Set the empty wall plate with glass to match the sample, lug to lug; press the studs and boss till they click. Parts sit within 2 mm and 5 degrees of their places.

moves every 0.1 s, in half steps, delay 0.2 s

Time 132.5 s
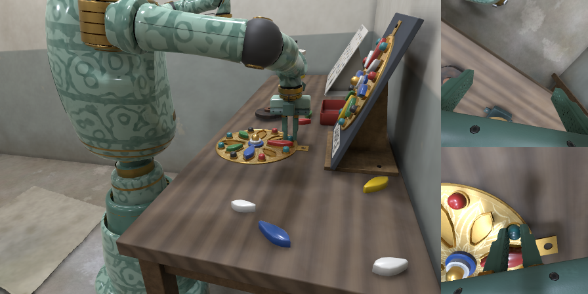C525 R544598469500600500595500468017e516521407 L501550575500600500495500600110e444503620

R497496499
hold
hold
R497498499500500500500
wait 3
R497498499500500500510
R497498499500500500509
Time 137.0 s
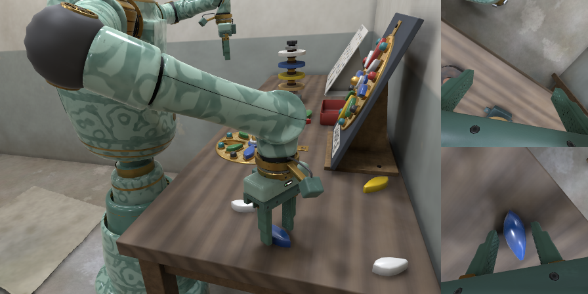C525 R518599363500600500422500438042e456511345 L501550575500600500495500600110e444503620

hold
R500496500
R501478502500496500500
R500456509500488500500
R501446535500474500500
R504448565500460500500
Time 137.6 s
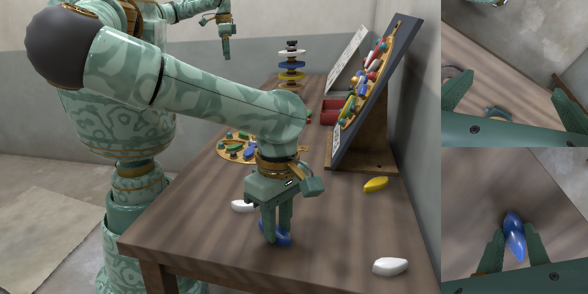C525 R518597363500600500423500437028e455511345 L501550575500600500495500600110e444503620

R507464594500450500500
R508484616501446502500
R510494624501444502500e574512520
R510498624500442500500
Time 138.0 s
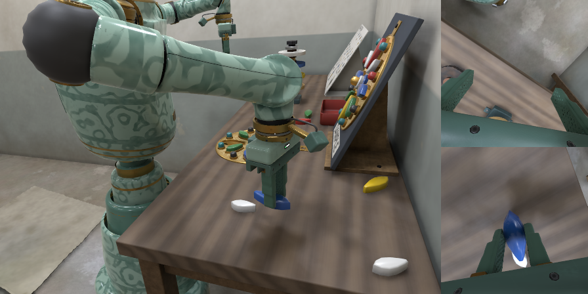C525 R518587376501600500444500417028e457510345 L501549575500600500495500600110e444503620

R507498623502442499500
R505500624503444501500
R507500623500444500500
R507500623500442500500
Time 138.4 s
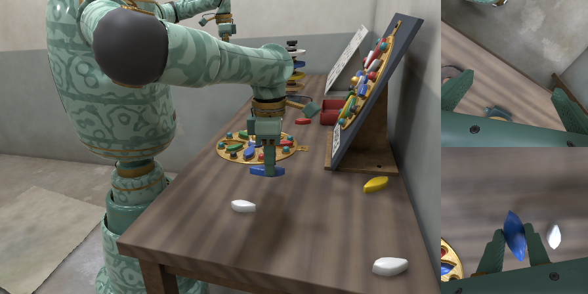C525 R520587404500600499485499401028e474513351 L501550575500600501495499600110e444503620

R507498623502442499500e591506574
R509498622502444499500
R509498622503444501500
R509498622501444502500
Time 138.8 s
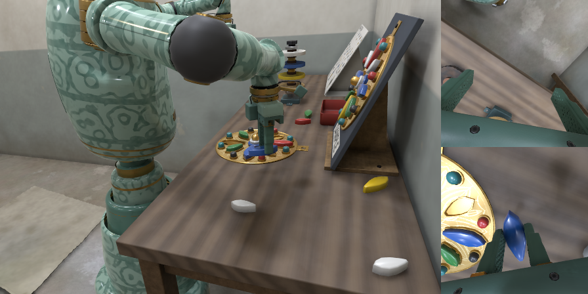C525 R521587431500600499529499404028e495517366 L501550575500600501495499600110e444503620

R507498623500442500500
R507500623502442499500
R508502616502446499500
R508506605502450499500
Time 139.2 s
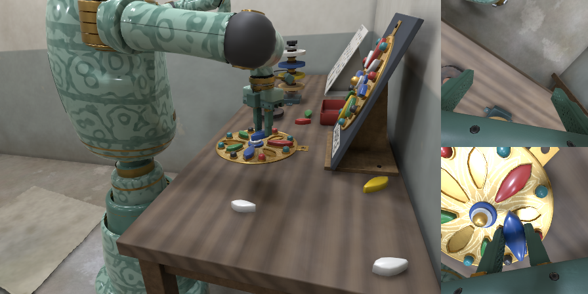C525 R523587458500600499567499426028e511517389 L501550575500600501495499600110e444503620

R505514586502458499500
R505524566502468499500
R504528540502478499500
R503526516502486499500
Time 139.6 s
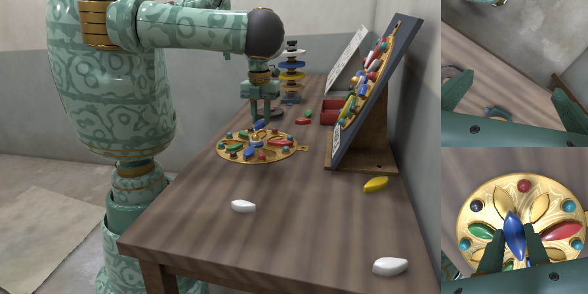C525 R524588482500600499590500456028e517517412 L501550575500600501495499600110e444503620

R502516504
hold
hold
hold
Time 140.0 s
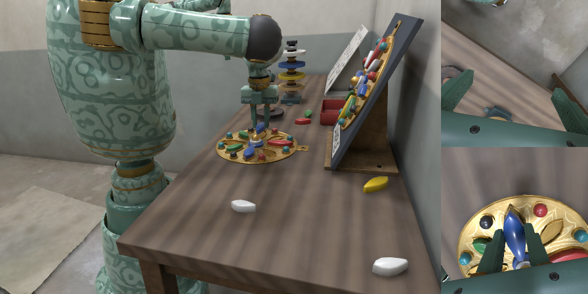C525 R524594487500600500595500467028e518520418 L501550575500600500495500600110e444503620

R499502498500498500500
R501506497
R501510497
R500510500
R500510500
